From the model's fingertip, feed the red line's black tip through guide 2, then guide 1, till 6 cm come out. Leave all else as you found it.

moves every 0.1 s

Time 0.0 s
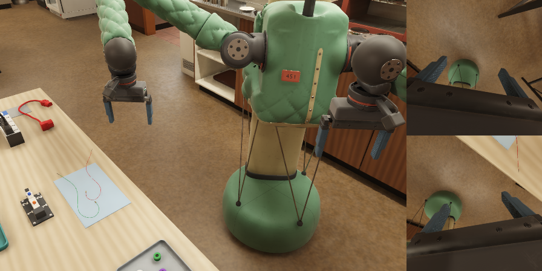C535 R442633461500600500400500507110e417543580 L576608390500600500400500507110e688606410

R501498501500500500491 L501499501
R497499499
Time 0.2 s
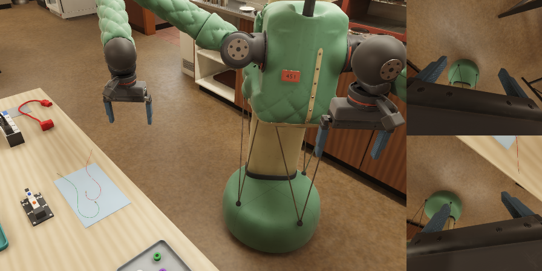C535 R441633461500600500400500507101e417543580 L576608390500600500400500507110e688606410

R490500496500499500467
R479502491500498500500
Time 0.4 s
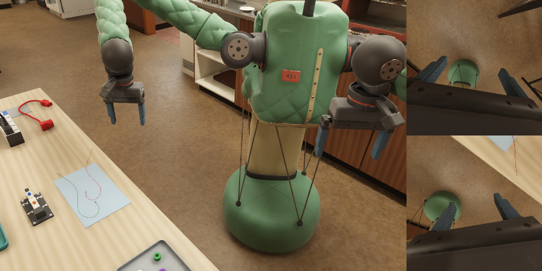C535 R439633459500600500400500506076e416544580 L576608390500600500400500507110e688606409

R467504486500497500470
R459507483500496501500
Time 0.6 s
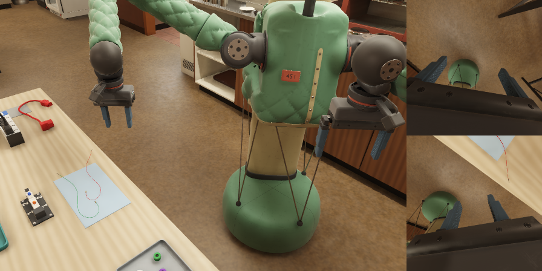C535 R431635456501600500400501504050e414546578 L576609390500600500400500507110e688606409

R455509482500496501482
R459512483500496501500
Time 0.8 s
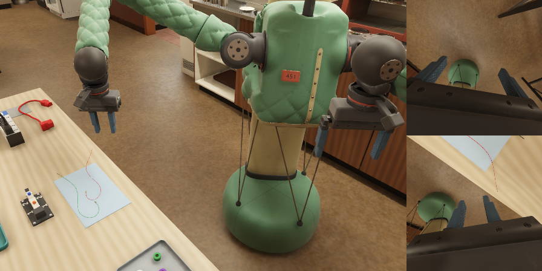C535 R421637452500600501400500501037e412550576 L575609390500600500400500507110e688606409

R467516486499496500496
R475520489499497500500
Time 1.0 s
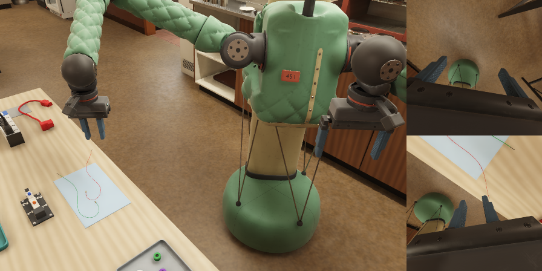C535 R414641449501600500400501498033e410553573 L576609390500600500400500507110e688606410

R480524492500498501500e490517481
R486521495500498501500e492514484
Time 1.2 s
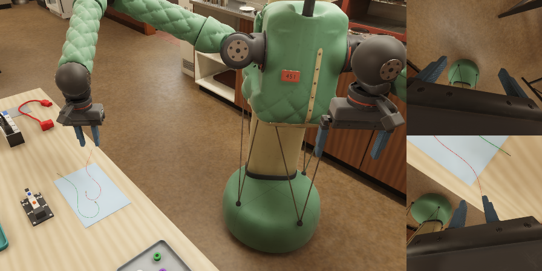C535 R410647448500600501400500497033e408556571 L576608390500600500400500507110e688606410

R492515497e493514488
R496507499
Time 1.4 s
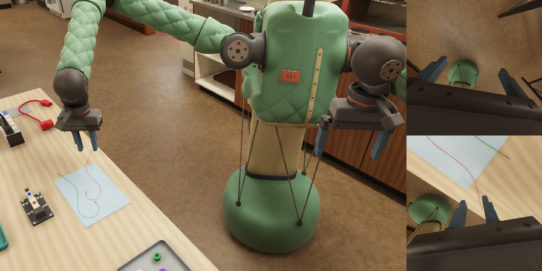C535 R409650447501600500400501496033e407558569 L576609390500600500400500507110e688606410

hold
hold
hold
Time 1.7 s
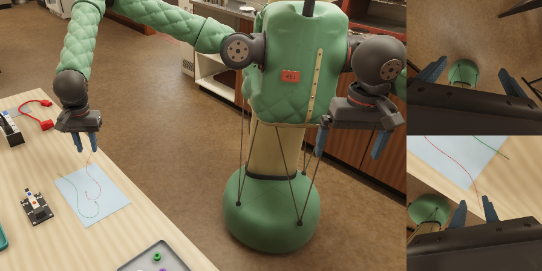C535 R409650447500600500400500496033e407558569 L576608390500600500400500507110e688606410

hold
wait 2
R502497502
